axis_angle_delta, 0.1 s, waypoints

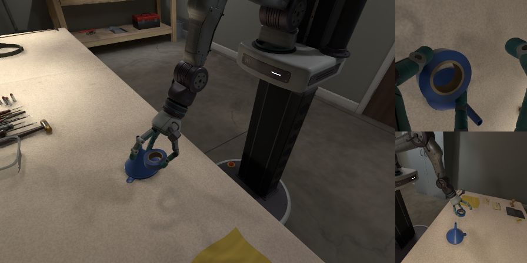R 557 46 877, 58 5 -81, 48 -83 29, 76, tips 0 -39 123, 48 28 123, -35 20 123. Camera 735 445 1304, -50 -60 -62, -79 61 4

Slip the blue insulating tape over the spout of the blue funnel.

position: 0.2 -7.0 3.4; rotation: -0.03 0.06 -1.00 7.8; gripper: 6.1; thumb: 0.0 1.1 -0.2; index: 0.0 0.0 0.0; middle: 1.5 -0.8 -0.3
